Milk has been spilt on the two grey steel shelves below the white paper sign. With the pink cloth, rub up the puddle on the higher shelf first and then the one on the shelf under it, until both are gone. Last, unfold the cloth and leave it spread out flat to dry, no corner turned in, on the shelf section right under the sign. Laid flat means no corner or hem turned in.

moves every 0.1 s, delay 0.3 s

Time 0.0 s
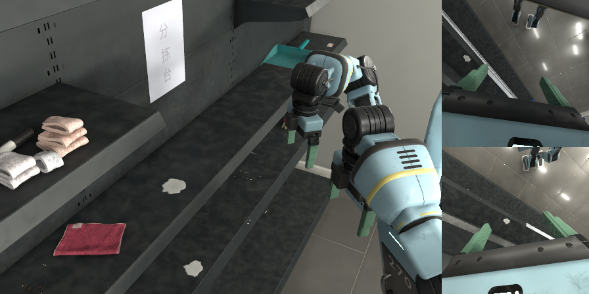C534 R553662485500600500526500403110e602629541 L566653417499600500526500403110e586629348

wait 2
R499500502500501500500
R498501504499502501500
R498502506498503501500
R497502508498504501500e505506506
R496503510497505502500e507507507
R495504512496506502500e506510509
R494505514496506502500e506512511
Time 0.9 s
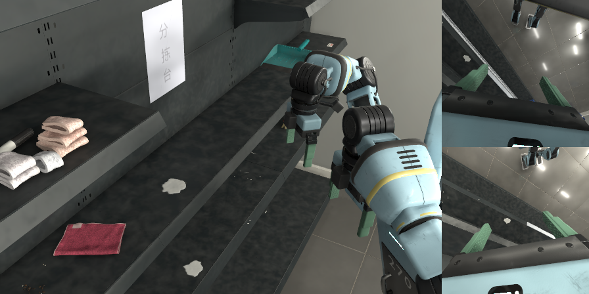C534 R552662487499600498522498403110e602631542 L566653417499600500526500403110e586629348

R492507516496507502500e506515512
R492508516495508503500e506517513
R491510517494509503500e506520514
R491511517494509502500e505521514
R490514516494509502500e502524513
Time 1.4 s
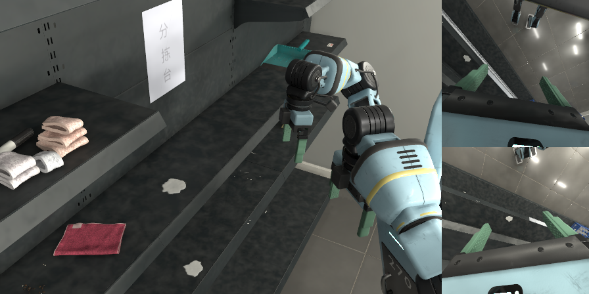C534 R549665495494599491510491401110e606637547 L566653417499600500526500403110e586629348

R488516515493509502500e502526513
R487518514493508502500
R487519511493507501500
R486521507493507501500e494528510
R484522504493507501500e492530509
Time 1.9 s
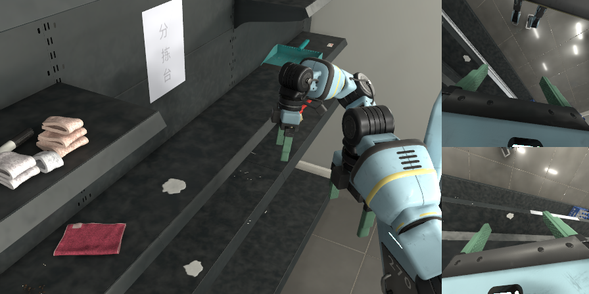C534 R543673504487597479494479402110e608650555 L566653417499600500526500403110e586629348

R483523500493505501500e488529506
R482523495494504500500e484528504
R481522491495504501500e481528502
R480522486496503501500e479525500
R500500500500500500500e500500500
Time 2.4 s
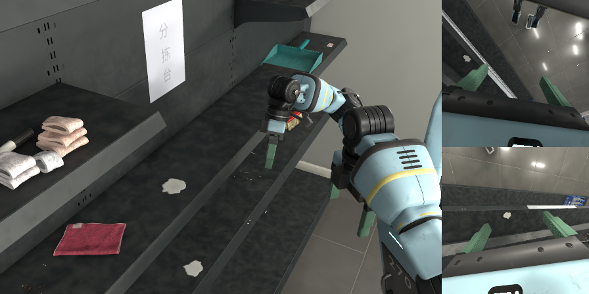C534 R535685506483593468484465408110e604666560 L566653417499600500526500403110e586629348

hold
hold
hold
hold
R498500499500500500460
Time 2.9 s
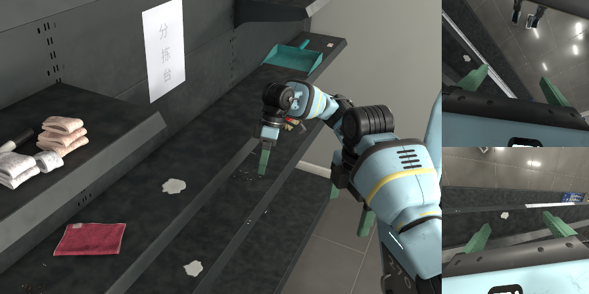C534 R531689504482592466482463409110e600672561 L567653417499600500526500403110e586629348

R490499495502500502460
R479499490503500504460
R468500485503499505465e444539486
R463500483504499506500e440538477
R459499480505500508500e445525472
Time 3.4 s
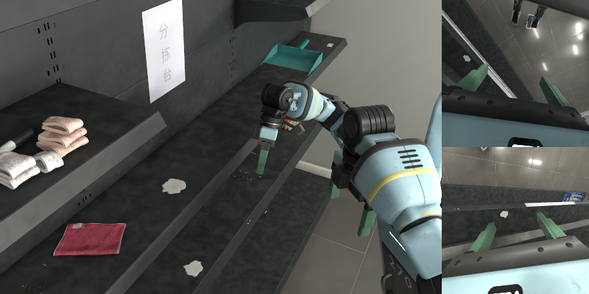C534 R528688503480592468483464408080e597674560 L567653417499600500526500403110e586629348

R457498477506500509500e454510472
R455498475506499509500e463498474
R453498476506499509500e467493474
R452498477506499509500e468495472
R452499476506499509500e469499469
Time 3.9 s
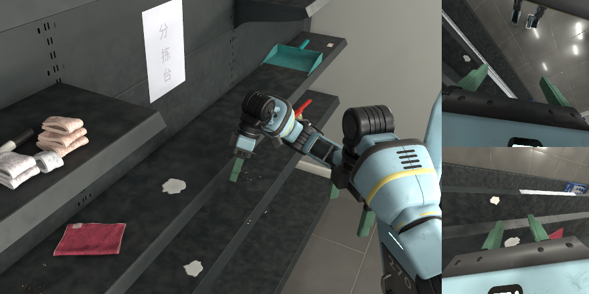C534 R507688493469592475488470405052e568688549 L567653417499600500526500403110e586629348

R452497476506500509500
R453498476506500509500
R453499477506499509500
R452498477506499510500
R452498477506499510500
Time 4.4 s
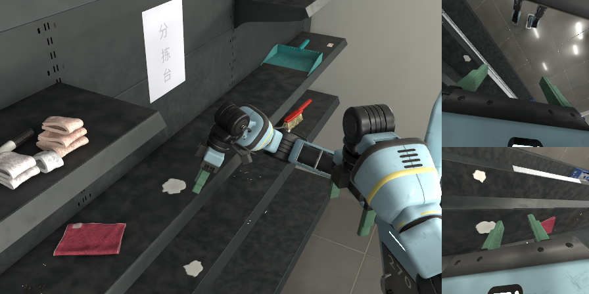C534 R481687480456589485493480402052e550686532 L567653417499600500526500403110e587628348

R452498476506499509500
R452497476506500509500
R452497477506500510500
R452500478505499510500
R452504479505499508500
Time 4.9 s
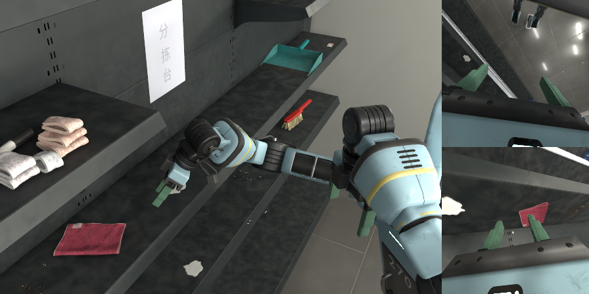C534 R455687467443582494497491400052e538683514 L567653417499600500526500403110e586629348

R456510483504500506500
R464516488502500505500
R473518494
R480515498
R488510500
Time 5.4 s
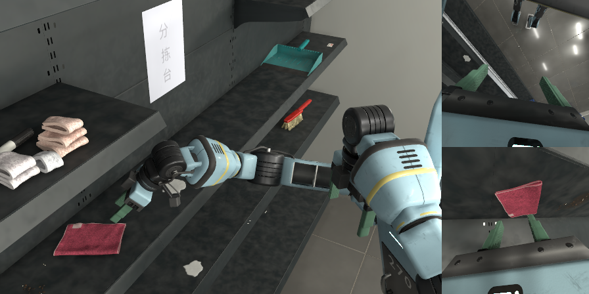C534 R431690456433575501498499400052e532677490 L566653416499600500526500403110e586629348

R495505501501500501500
hold
hold
hold
hold
